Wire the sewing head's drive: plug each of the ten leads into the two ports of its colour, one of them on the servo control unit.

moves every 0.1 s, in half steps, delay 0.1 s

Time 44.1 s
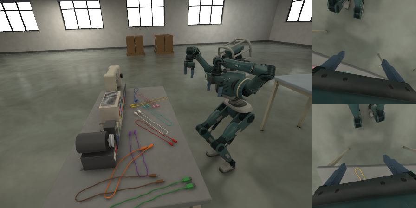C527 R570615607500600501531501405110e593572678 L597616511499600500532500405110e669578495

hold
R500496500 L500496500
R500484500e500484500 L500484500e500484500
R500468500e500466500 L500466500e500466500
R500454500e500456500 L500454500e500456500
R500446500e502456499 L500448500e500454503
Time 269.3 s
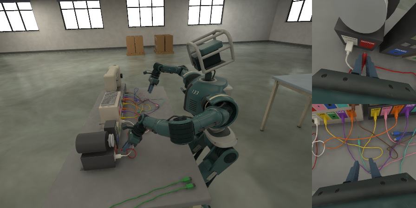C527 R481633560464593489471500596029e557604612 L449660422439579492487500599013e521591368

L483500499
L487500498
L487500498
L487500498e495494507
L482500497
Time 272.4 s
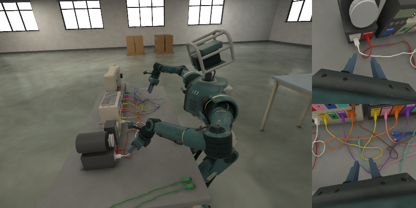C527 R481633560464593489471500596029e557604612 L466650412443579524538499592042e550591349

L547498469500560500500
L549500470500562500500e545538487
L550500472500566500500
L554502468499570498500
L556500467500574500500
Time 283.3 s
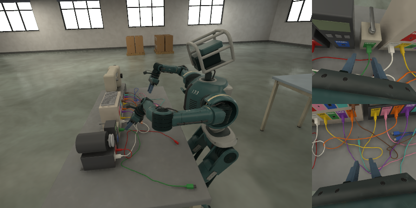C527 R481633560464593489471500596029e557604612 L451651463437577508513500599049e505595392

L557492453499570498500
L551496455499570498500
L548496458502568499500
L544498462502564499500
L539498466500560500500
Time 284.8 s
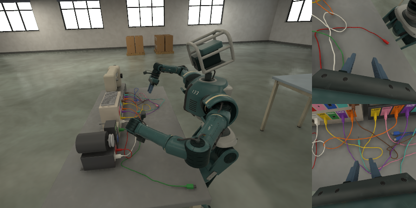C527 R481633560464593489471500596029e557604612 L490649430533578554585500448049e533606356

L550502451498580501500e481486514
L551500449498578501500
L551500449498578501500
L552502447498578501500e495490504
L552502444498576501500e503466500
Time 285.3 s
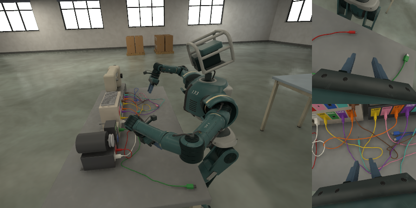C527 R481633560464593489471500596029e557604612 L504649416559579517527500404049e529604359

L555500441500572500500e515454492
L556500440500566500500e525450489
L555502441500558500500e532454485
L550502445500548500500e540476478
L543502455500530500500e540492478
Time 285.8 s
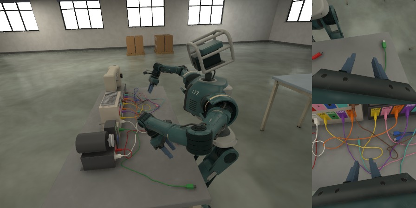C527 R481633560464593489471500596029e557604612 L519649400558579479466500406049e534593356

L533504465500514500500
L521502479
L511500491
hold
hold
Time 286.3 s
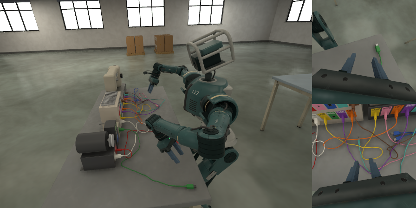C527 R481633560464593489471500596029e557604612 L526650393556579474457500410049e543593352

L500500500
B500504500
B501512500
B501520500
R500498497502500499500 B501526500
B502528500
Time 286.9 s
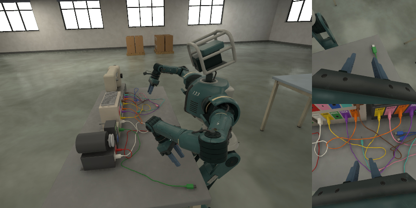C527 R482633554464593489471500596029e557604607 L526650387556579473457500410049e543593347

B502527500
B501523500
B501516499
B500507499
R498502501
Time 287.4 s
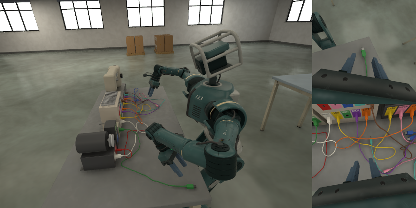C527 R483633542464593490471499596029e558604594 L527650375556579474457500410049e544593334

hold
hold
hold
hold
hold
L503530497
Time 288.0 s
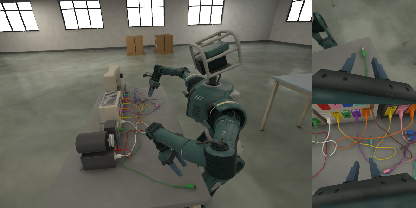C527 R483633542464593490471500596029e558604594 L527650375556579473457500410049e544593334

L506556495
L506552495500498500500
L503534497
L502518499
L500510500
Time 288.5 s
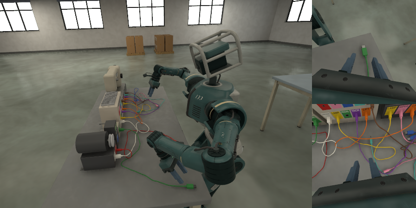C527 R483633542464593490471500596029e558604594 L528661374556579474457500410049e543597333

hold
hold
hold
L509502495
L519508491
L531516486500502500500
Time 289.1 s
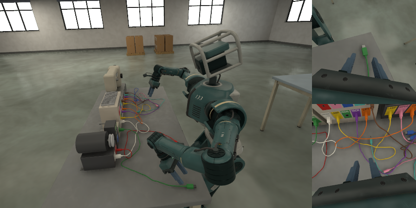C527 R483633542464593490471500596029e558604594 L528661374556579474457500410049e544598333

L535526482
L529532485
L519534491
L507526496
L502514499500500500460e496498501
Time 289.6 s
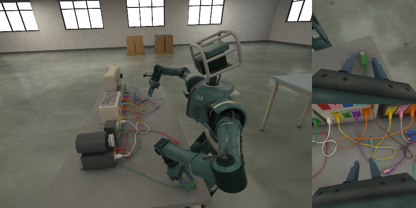C527 R483633542464593490471500596029e558604594 L536669370556579474457500410049e550602330

L500504500500500500460
L500502500500500500460
L501502502502500499462
hold
hold
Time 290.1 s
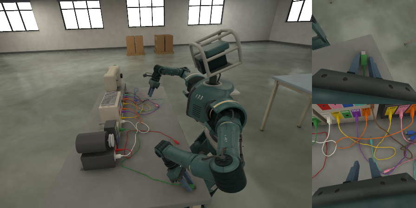C527 R483633542464593490471500596029e558603594 L536670370556579473457500410018e549601330

hold
hold
L501500502
L501492504
L498480507500498500500
L487458519500488500500
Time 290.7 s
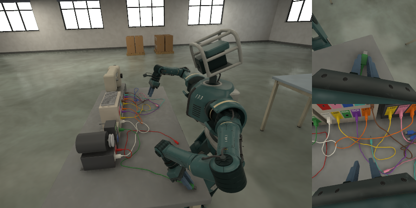C527 R483633542464593490471500596029e558603594 L536669371556579474457501410017e549601330

L476440537500474500500
L465442554500454500500
L459454565500440500500e474478515
L457466570500432500500e478482514
L457472570500428500500e488490508
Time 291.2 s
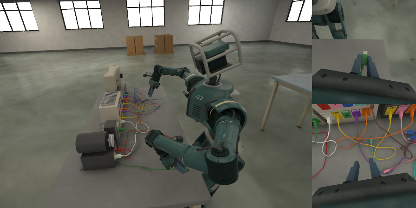C527 R483633542464593490471500596029e558604594 L528656384561579496494500400017e545596333

L459480565500426500500e498496501
L459486563500424500500e507498496
L458488561500422500500e515502492
L459490560500422500500e520504490
L461494558500422500500e526502487
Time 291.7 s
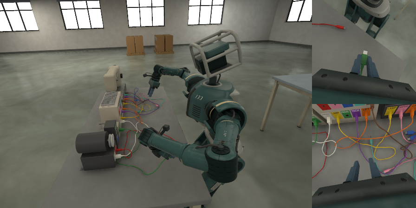C527 R483633542464593490471500596029e558604594 L516651402549579537561500421017e545595333

L461494556500420500500e529498488
L461494553500420500500e526500490
L461496553501422502500e523496493
L460496554501422502500
L461496553500422500500
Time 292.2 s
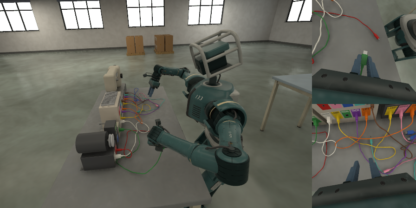C527 R483633542464593490471500596029e558604594 L506649417510579561599500484017e551594330

L466498546498430501500
L471500539498440501500
L474500537500446500500
L475500535502448499500
L477500534502450499500e451484530
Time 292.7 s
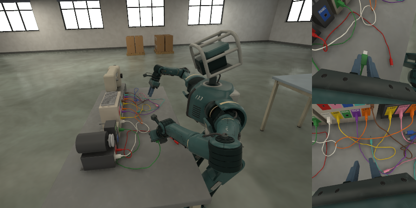C527 R483633542464593490471500596029e558604594 L497649429474579555590500543017e546587334

L475500535499448498500e437516529
L471500539499442498500e418538543
L463500546500436500500e403538562
L460500551503432500500e396520591
L457500557503428500500e398498617
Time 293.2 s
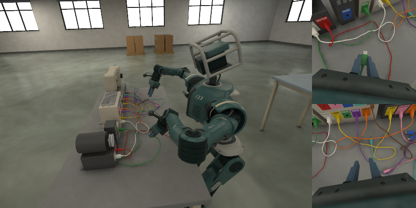C527 R483633542464593490471500596029e558604594 L487649441447579531550500586017e521591351

L457502560500430500500
L456502562500434500500
L458504561500442500500
L459504560500454500500
L468502552500470500500
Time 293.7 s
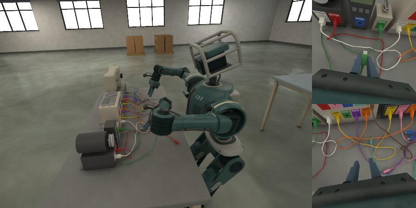C527 R483633542464593490471500596029e558604594 L476650456439579499499500600017e504591380

L476502540500484500500
L484502525
L491502514
hold
hold
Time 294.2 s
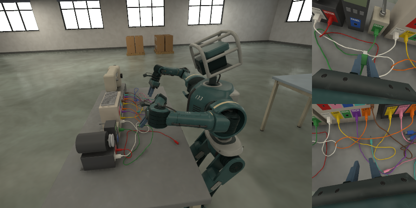C527 R483633542464593490471500596029e558604594 L471650464439579493488500599017e501593395

hold
B500499500
B500496500
B500491500
B500486500
B500481500
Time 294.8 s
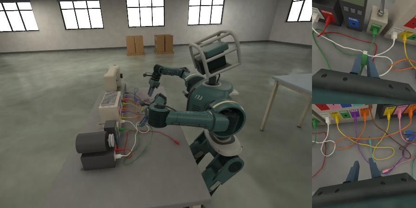C527 R482633545464593490471500596029e558604596 L471650467439579493488500599017e501593397

B500477500
B501473500
B501470500
B501467500
B500465500
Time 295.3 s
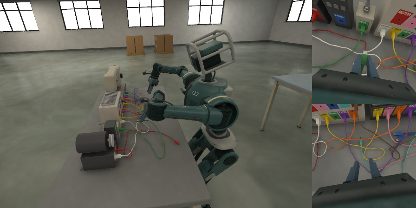C527 R480633561464593490471500596029e555604612 L469650483439579493488500599017e498593413

B500464500
B500464500
B501464500
B501465500
B500467500
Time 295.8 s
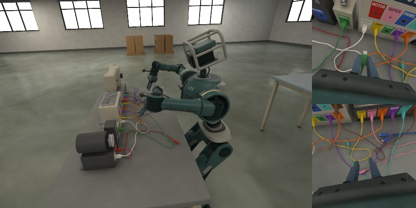C527 R478633580464593490471500596029e553604632 L466650503439579493488500599017e496593433

B500470500
B500473500
B501476500
B501480500
B500485500
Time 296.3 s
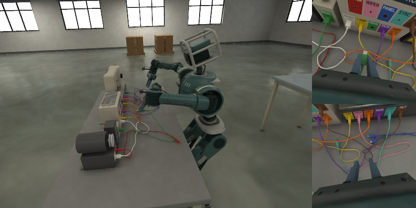C527 R476633594464593489471500596029e551604644 L464650516439579493488500599017e494593445

B500491500
B500496500
hold
hold
hold
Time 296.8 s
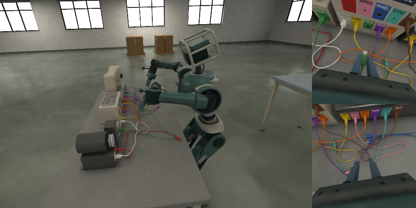C527 R476633597464593490471500596029e551604649 L464650519439579493488500599017e494593450

hold
hold
L486504499
L466510495
L433522490
